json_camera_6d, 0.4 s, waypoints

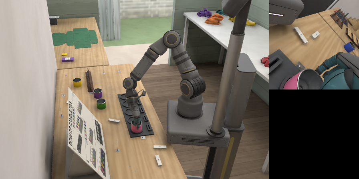R 10 183 1440, 0 85 53, 21 51 -83, 33, tips 13 8 104, 13 70 105, 5 38 53. Base. Camera 971, 1 -85 -53
{"arm": {"position": [0.010, 0.183, 1.440], "rotation": [0.977, -0.110, 0.184, 0.214, 0.514, -0.831], "gripper": 0.033, "thumb": [0.013, 0.008, 0.104], "index": [0.013, 0.070, 0.105], "middle": [0.005, 0.038, 0.053]}, "base": [0.000, 0.000, 0.000]}

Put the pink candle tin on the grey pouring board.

{"arm": {"position": [0.010, 0.188, 1.444], "rotation": [0.978, -0.100, 0.184, 0.209, 0.514, -0.832], "gripper": 0.019, "thumb": [0.013, 0.017, 0.104], "index": [0.013, 0.061, 0.105], "middle": [0.005, 0.037, 0.054]}, "base": [0.000, 0.000, 0.000]}
